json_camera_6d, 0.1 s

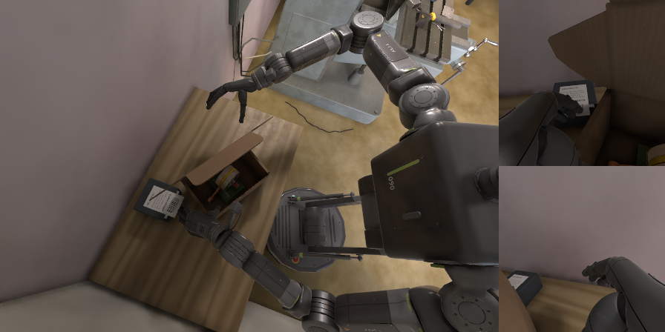R -81 -180 764, -39 84 37, -92 -37 -12, 96, tips 15 -12 123, 21 106 124, 4 106 125, -13 107 122, -28 104 102. L -155 134 739, -13 -23 96, 97 16 17, 89, tips 16 5 125, 21 -99 125, 4 -99 125, -12 -100 121, -27 -99 105. Base. Camera 869, 10 -33 -94
{"right": {"position": [-0.081, -0.180, 0.764], "rotation": [-0.039, 0.390, -0.920, -0.919, -0.375, -0.120], "gripper": 0.096, "thumb": [0.015, -0.012, 0.123], "index": [0.021, 0.106, 0.124], "middle": [0.004, 0.106, 0.125], "ring": [-0.013, 0.107, 0.122], "little": [-0.028, 0.104, 0.102]}, "left": {"position": [-0.155, 0.134, 0.739], "rotation": [0.197, -0.958, -0.207, 0.972, 0.164, 0.169], "gripper": 0.089, "thumb": [0.016, 0.005, 0.125], "index": [0.021, -0.099, 0.125], "middle": [0.004, -0.099, 0.125], "ring": [-0.012, -0.100, 0.121], "little": [-0.027, -0.099, 0.105]}, "base": [0.000, 0.000, 0.000]}

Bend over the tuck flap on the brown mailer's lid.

{"right": {"position": [-0.081, -0.180, 0.764], "rotation": [-0.040, 0.390, -0.920, -0.919, -0.375, -0.120], "gripper": 0.096, "thumb": [0.015, -0.012, 0.123], "index": [0.021, 0.105, 0.124], "middle": [0.004, 0.106, 0.125], "ring": [-0.013, 0.106, 0.122], "little": [-0.028, 0.104, 0.103]}, "left": {"position": [-0.139, 0.148, 0.736], "rotation": [0.146, -0.967, -0.209, 0.976, 0.106, 0.188], "gripper": 0.089, "thumb": [0.015, 0.006, 0.125], "index": [0.021, -0.099, 0.125], "middle": [0.004, -0.099, 0.125], "ring": [-0.013, -0.101, 0.121], "little": [-0.027, -0.099, 0.105]}, "base": [0.000, 0.000, 0.000]}
